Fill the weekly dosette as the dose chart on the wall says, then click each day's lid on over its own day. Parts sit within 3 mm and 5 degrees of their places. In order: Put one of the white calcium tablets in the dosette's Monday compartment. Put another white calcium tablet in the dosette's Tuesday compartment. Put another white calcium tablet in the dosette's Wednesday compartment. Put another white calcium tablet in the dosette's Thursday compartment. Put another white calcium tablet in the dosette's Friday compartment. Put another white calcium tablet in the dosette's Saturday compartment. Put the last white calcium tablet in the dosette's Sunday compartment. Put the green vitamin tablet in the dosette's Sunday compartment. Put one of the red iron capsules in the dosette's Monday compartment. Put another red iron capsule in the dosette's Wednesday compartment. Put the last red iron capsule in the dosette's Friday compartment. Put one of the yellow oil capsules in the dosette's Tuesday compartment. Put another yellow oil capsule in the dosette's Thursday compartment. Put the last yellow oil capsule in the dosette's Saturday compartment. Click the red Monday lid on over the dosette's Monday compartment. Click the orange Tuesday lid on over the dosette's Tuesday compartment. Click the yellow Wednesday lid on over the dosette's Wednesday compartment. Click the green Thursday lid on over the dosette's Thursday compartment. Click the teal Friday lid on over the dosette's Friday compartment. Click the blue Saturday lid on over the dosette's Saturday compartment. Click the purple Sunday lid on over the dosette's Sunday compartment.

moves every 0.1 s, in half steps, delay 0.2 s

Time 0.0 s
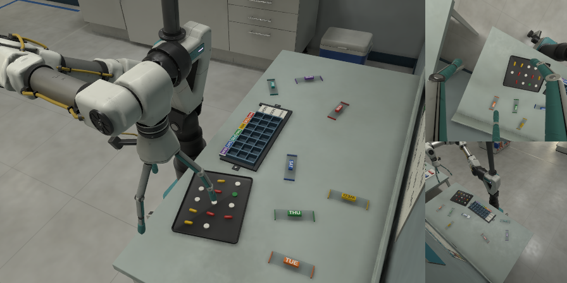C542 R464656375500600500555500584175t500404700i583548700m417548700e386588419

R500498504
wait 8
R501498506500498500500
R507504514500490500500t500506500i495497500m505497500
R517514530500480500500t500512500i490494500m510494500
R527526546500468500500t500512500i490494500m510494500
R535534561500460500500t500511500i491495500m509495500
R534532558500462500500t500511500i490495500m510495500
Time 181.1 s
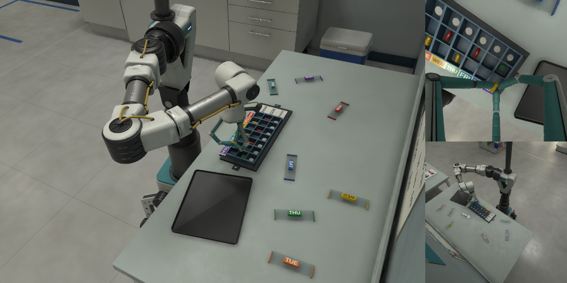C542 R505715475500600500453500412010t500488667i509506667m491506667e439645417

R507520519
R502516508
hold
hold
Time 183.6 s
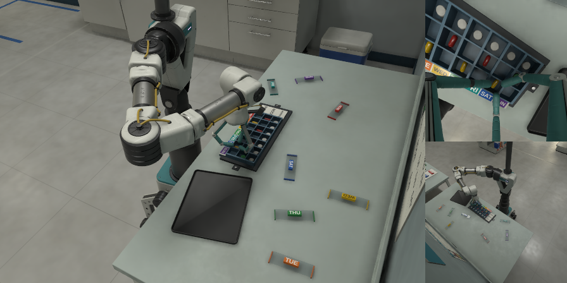C542 R507723479500600500452500412024t500483667i516510666m484509666e444648417

R499450502t500497501
R500422504t500502499i497499498m503499498
R500402504t500504498i495497497m506497497
R500400504t500501500i499500499m501500499
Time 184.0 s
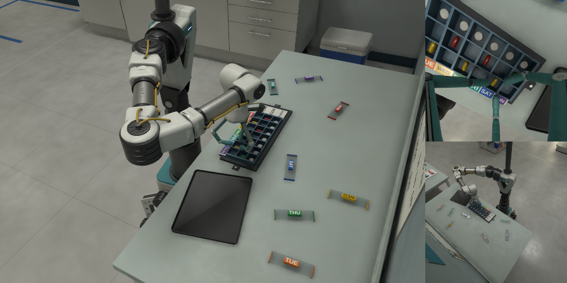C542 R507717479500600500452500412034t500479668i521512668m479512668e444647417

R498424503t500502499i497499499m502499499
Rt500499501i500500501m500500501
Ri499499501m501499501
hold
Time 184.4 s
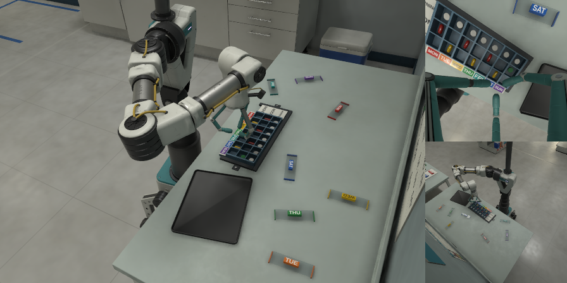C542 R507705479501600500452500412026t500482666i517510666m482510666e445643417

hold
hold
Rt500504504i499500504m501499504
Rt500522516i493498520m506496520
Rt500547521i489498535m509494535
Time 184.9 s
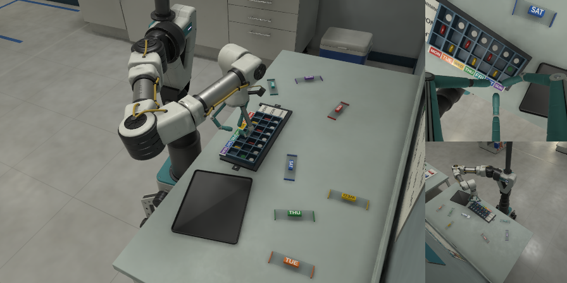C542 R507704479500600500452500412027t500481668i517510668m482510668e446643417

Rt500566511i482496535m516490535
Rt500572489i483495521m515491521
Rt500547484i488496506m511494506
Ri495498500m504497500
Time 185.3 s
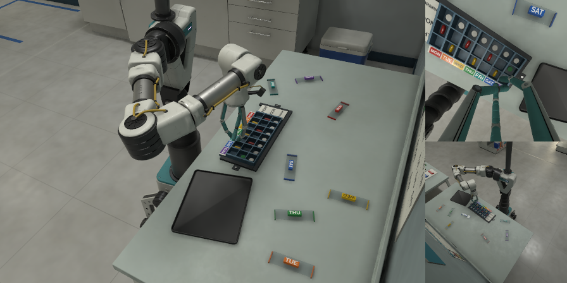C542 R507704479500600500452500412029t500542690i506510710m491504710e446643417

Rt500501499i498498498m498503500
Rt500475517i500497489m500503490
Rt500455522i506497466m497505467
Rt500442518i512500444m491509444
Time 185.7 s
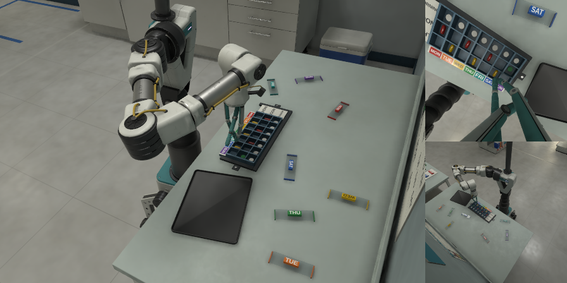C542 R507704479500600500452500412044t500573677i500508711m496498711e446643417

Rt500453508i512501453m488511454
Rt500474504i508502474
Rt500490501i505503493m496505493
Rt500494500i503501494m497502494
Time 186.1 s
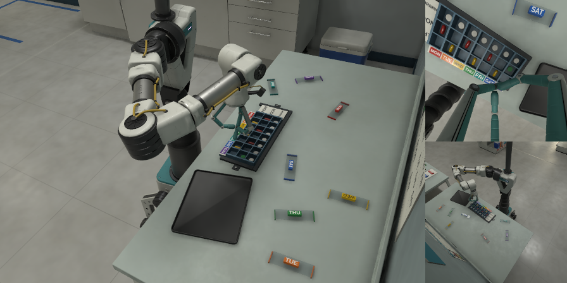C542 R507704479500600500452500412010t500510699i510507655m490505654e446643417

Ri501500494
R503502495t500494501
R507512481
R514524464500502500500
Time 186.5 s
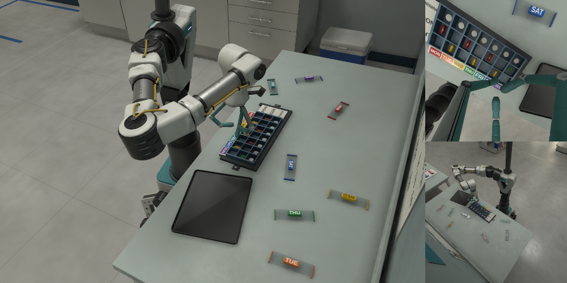C542 R507704479500600500452500412009t500501700i514508647m486508647e446643417

R519536448
R520542446500504500500e464506501
R519544455
R512542470
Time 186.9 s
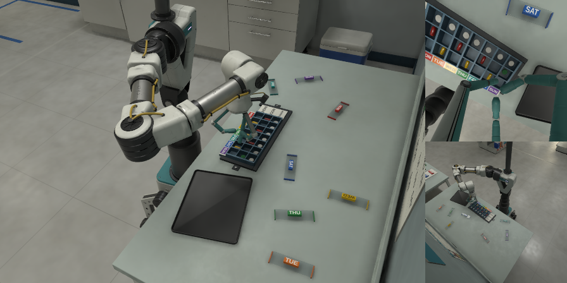C542 R509708474500600500452500412008t500500700i514508646m486508646e443644417

R505534484
R502528494
R500520500
R501514503
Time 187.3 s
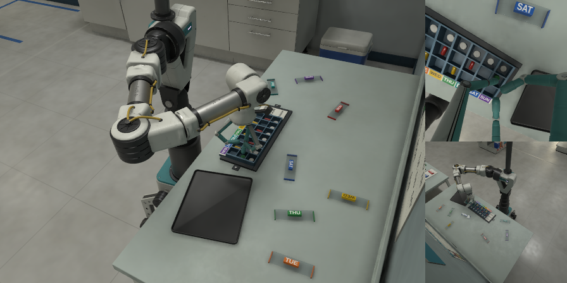C542 R511715468500600500451500413008t500500700i514508646m486508646e440645417

R501508503
R496502502
R492500502
R490500501
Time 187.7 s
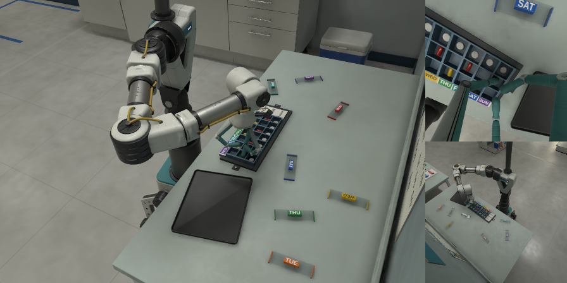C542 R511717468500600500451500413009t500500699i514508646m486508646e439646417

hold
R494492501
R497480501t500499501
R506470506
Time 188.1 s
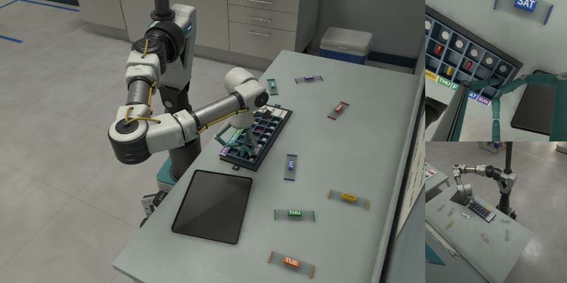C542 R510717468500600500451500413009t500501699i514508646m486508646e438646417

R520464517
R540468533
R561476549
R570484557
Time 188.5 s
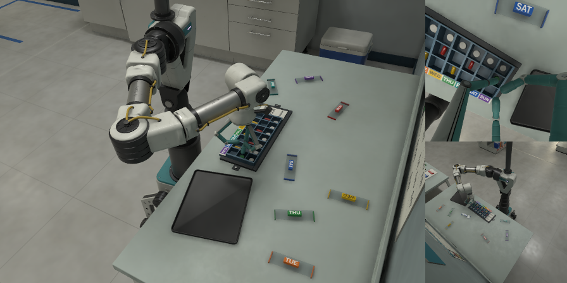C542 R511714469500600500451500413008t500500700i514508646m486508646e439645417

R572490558
R560500551
R546514539
R529524526
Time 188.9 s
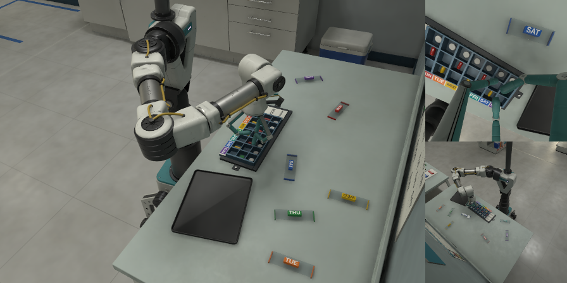C542 R522711477500600500451500413008t500500700i514508646m486508646e454645418

R515528514
R505524508
R501520506
R500514504e494500498
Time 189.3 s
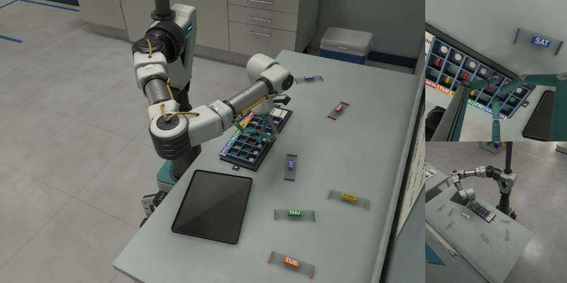C542 R527715480500600500451500413008t500500700i514508646m486508646e463647420

hold
R500502500
R499500494
R500500493
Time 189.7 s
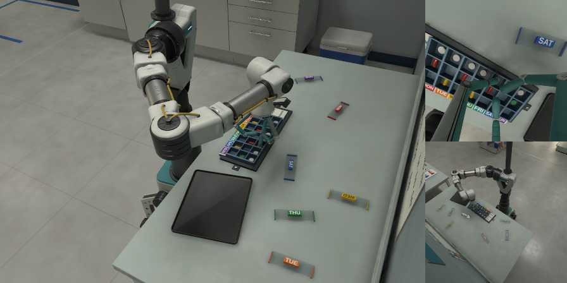C542 R527717481500600500451500413008t500500700i514508646m486508646e463647420

hold
R498494499t500499500
R499482502
R505472515
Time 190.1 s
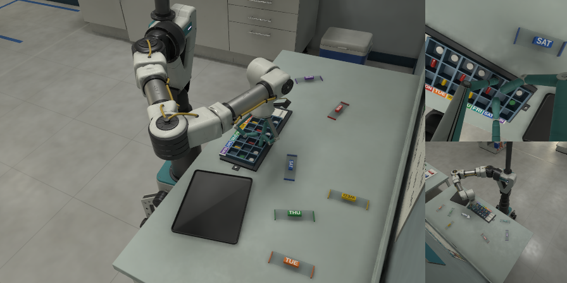C542 R527717480500600500451500413009t500500700i514508646m486508646e462647420

R517464537
R525472554
R528492556
R521510545t500501500
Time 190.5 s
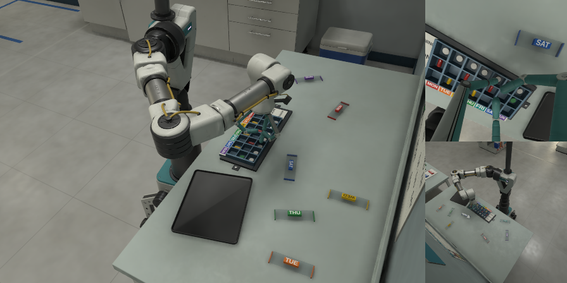C542 R528714482500600500451500413009t500499700i514508646m486508646e464646420

R510520528
R503522514
R500520507
R500516504
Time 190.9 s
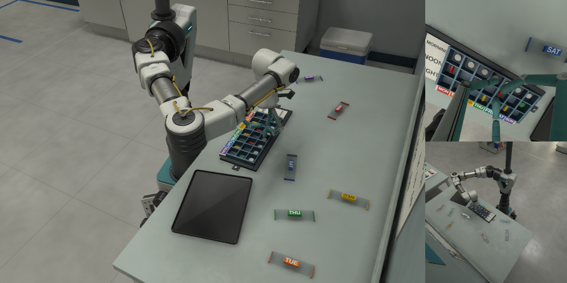C542 R532715488500600500451500413008t500500700i514508646m486508646e472647423

hold
R500504500
R498500496t500499500
R497500493
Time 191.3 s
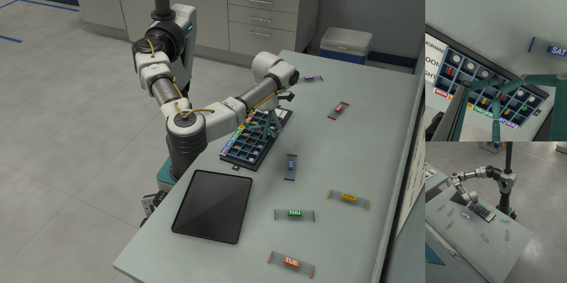C542 R532717489500600500451500413009t500501700i514508646m486508646e472648423

hold
R498494499
R499482502t500498501
R499476502
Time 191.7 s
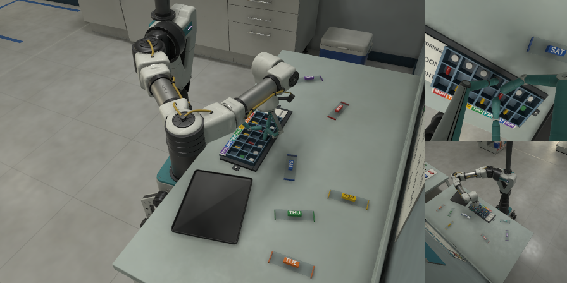C542 R532717488500600500451500413009t500501699i514508646m486508646e472648423

R499478502t500499500
Rt500501500
hold
Rt500501500
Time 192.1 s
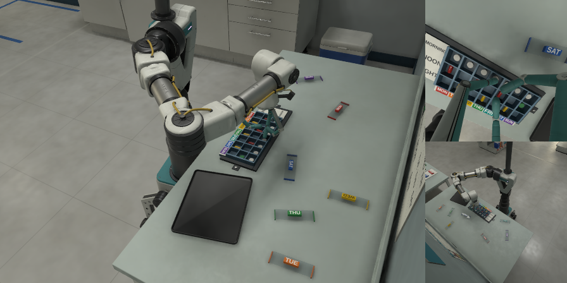C542 R531715487500600500451500413009t500499700i514508646m486508646e472647423

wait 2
R497488519
R494478539
R491472558
R490474567
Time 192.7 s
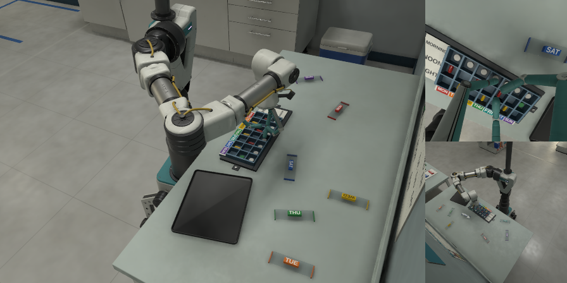C542 R531714488500600500451500413008t500500700i514508646m486508646e472647423

R490480560e537488517
R490488548
R492494531
hold
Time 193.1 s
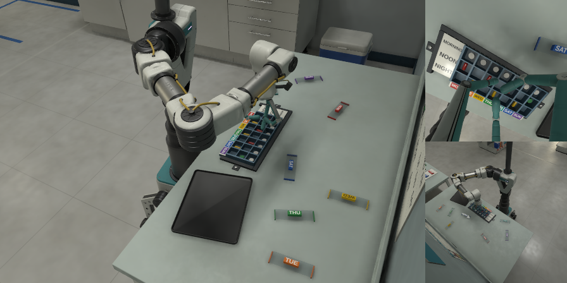C542 R530711496500600500451500413008t500500700i514508646m486508646e479646426

hold
hold
hold
hold
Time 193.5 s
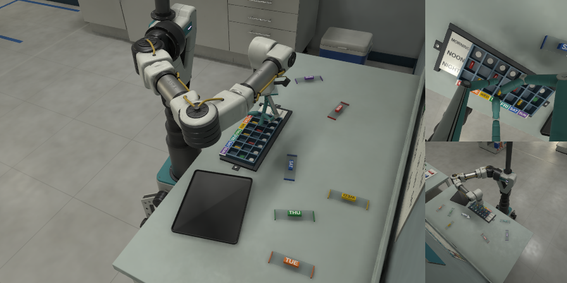C542 R530710500500600500451500413008t500500700i514508646m486508646e481645427

hold
R503508502
R504520500
R504528500
R503532499
R502526501
R501520503
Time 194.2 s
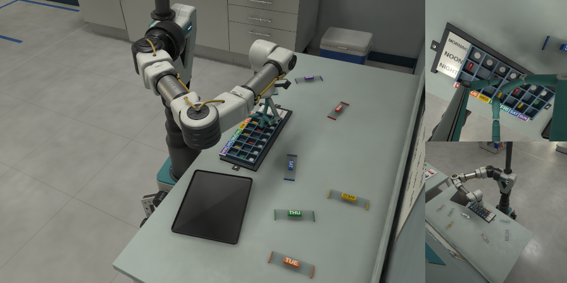C542 R530714500500600500451500413008t500500700i514508646m486508646e481647427

R501512503
R498506503
R498502503500492500500
R498500503500486500500
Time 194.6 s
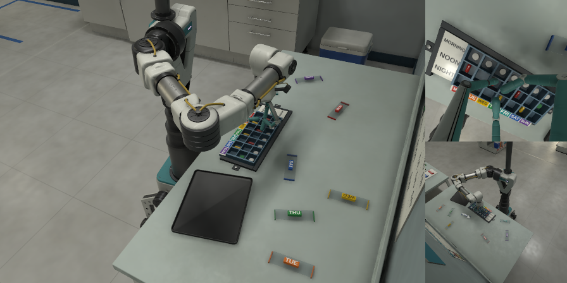C542 R531717500500600500451500413008t500500700i514508646m486508646e481648427

R499500502500480500500
R499500502500478500500t500499500
hold
R499498502498490499500
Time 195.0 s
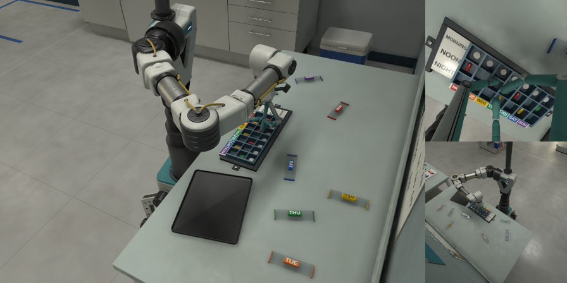C542 R530717500500600500458500409009t500501699i514508646m486508646e481648427

R499488502
R498476506t500498501
R494466520500504500500t500499500
R489462538500510500500
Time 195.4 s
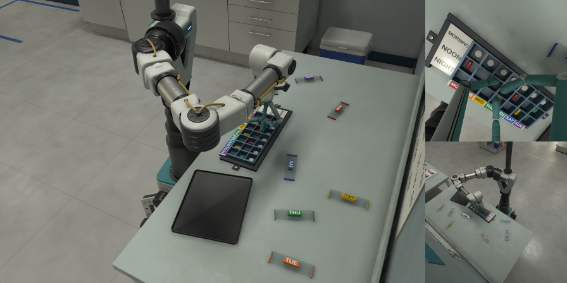C542 R530716500500600500462500407008t500500700i514508646m486508646e481648427

R482468557500514500500t500501500
R480476568500518500500
R479486562499516502500
R485492550499514502500
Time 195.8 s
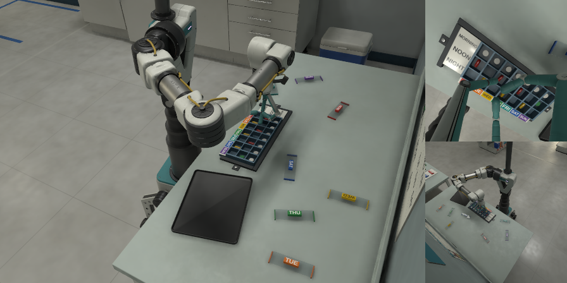C542 R529711505501600500458500409008t500500700i514508646m486508646e484646428

R489496531500510500500
hold
hold
hold
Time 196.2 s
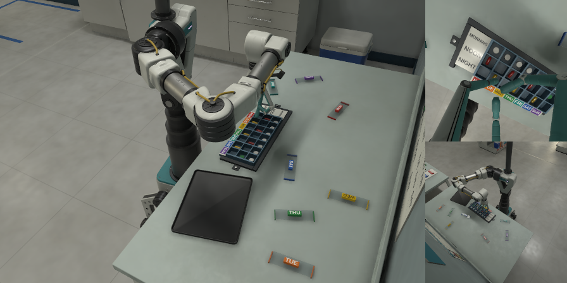C542 R527710512500600500451500413008t500500700i514508646m486508646e491646432

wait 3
R493506503
R486516503
R486526503
R489532502
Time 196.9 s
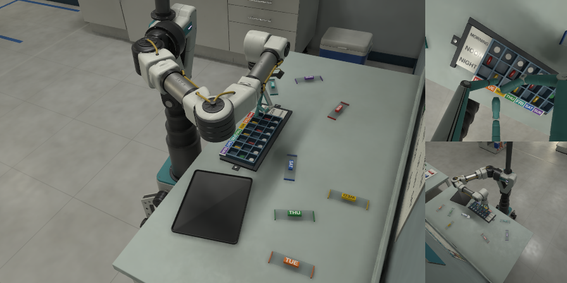C542 R526711512500600500451500413008t500500700i514508646m486508646e491646432

R496530502
R499524502
hold
hold
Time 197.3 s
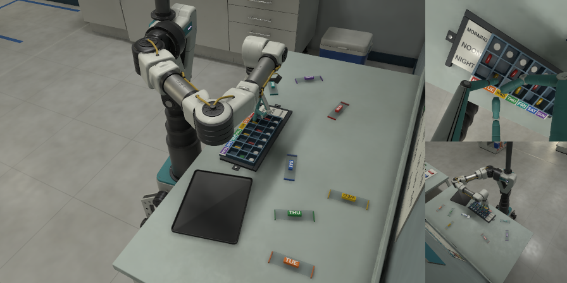C542 R525716512500600500451500413008t500500700i514508646m486508646e490649432

R501502503500496500500
R503500502500490500500e495494497
R504500500499486502500
R506498499500484500500
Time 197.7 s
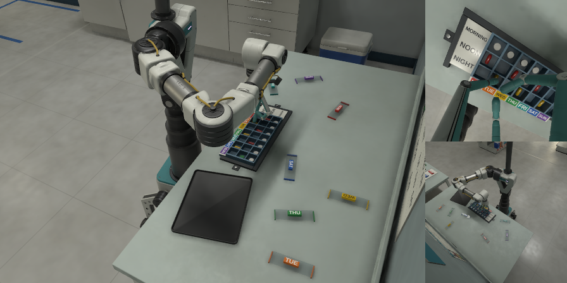C542 R525717512500600500452500412008t500500700i514508646m486508646e490649432

hold
R502496501500494500500
R501486503
R498474503
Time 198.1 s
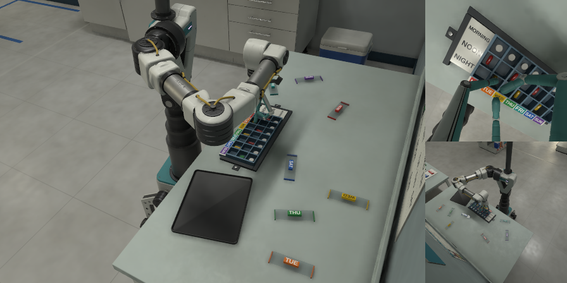C542 R526717512500600500458500409008t500500700i514508646m486508646e490649432

R491464511500510500500
R482462517500518500500
R482468517500518500500
R488476511
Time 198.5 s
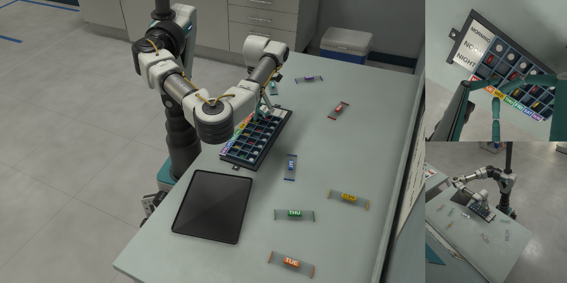C542 R525714512500600500456500410008t500500700i514508646m486508646e490647432

hold
hold
hold
hold
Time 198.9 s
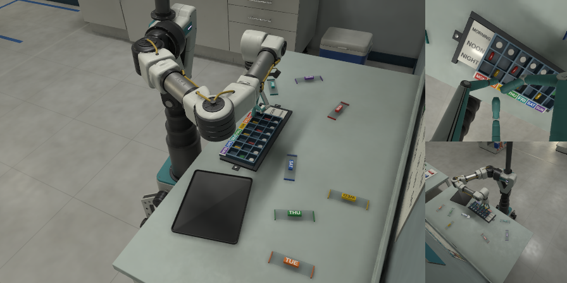C542 R524710514500600500451500413008t500500700i514508646m486508646e491645432

hold
R501500503500516500500
R502500504500534500500
R505502503500558500500
R507502504498576499500
R507504504498586499500
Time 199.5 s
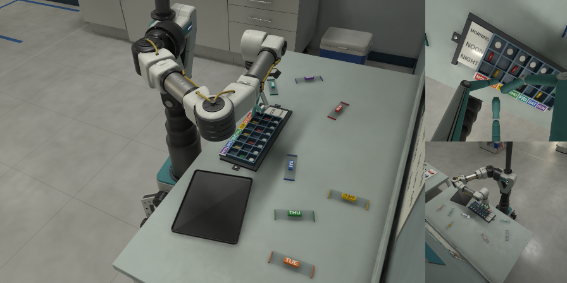C542 R524710514500600500445500416008t500500700i514508646m486508646e491645432

R507504504498590499500
R508504503500592500500e495498497
R508504503500592500500
R508502503500590500500
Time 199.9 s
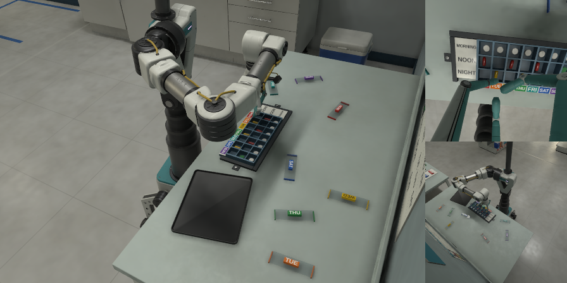C542 R525711514500600500416500446008t500500700i514508646m486508646e492646433

R507502504500584500500
R507502504500570500500
R504502505500556500500
R502500504498536499500
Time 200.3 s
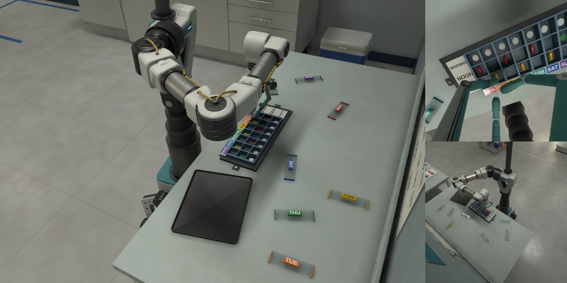C542 R526712514500600500400500496008t500500700i514508646m486508646e492646433

R501500503
R499512502
R499524502500502500500
R498528503
